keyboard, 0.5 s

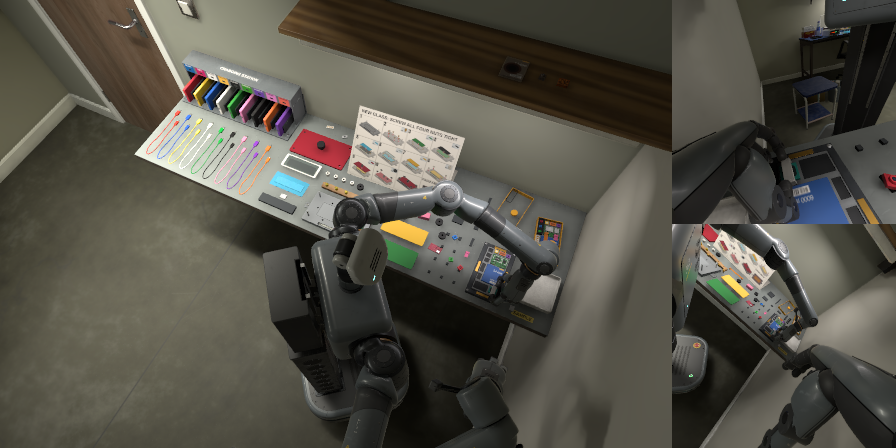R 234 1124 159, 1 97 -24, 50 21 84, 96, tips 17 -13 122, 29 106 123, 6 107 125, -18 107 121. L 410 1479 517, -36 90 22, 34 -9 94, 15, tips 18 -25 106, 26 -68 109, 6 -44 65, -13 -42 58. Base. Camera 2304, -7 88 47, 100 8 0

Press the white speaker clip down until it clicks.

L> r9 x15 thumb 1 -3 -1 index 0 1 0 middle 0 -1 -1 ring 0 -1 -1
